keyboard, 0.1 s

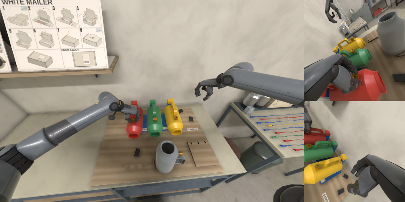R 297 387 484, 0 100 0, -50 0 87, 32, tips 17 23 124, 26 71 124, 6 71 125, -13 40 67. L -119 529 414, 0 100 0, -93 0 -36, 15, tips 20 -32 123, 25 -64 124, 6 -63 124, -13 -42 57. Base. Head -5 41. Camera 723, 0 66 75, 100 0 0

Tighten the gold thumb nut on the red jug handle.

R> x1 L> x12 thumb 1 9 2 index 0 -6 1 middle 0 -5 1
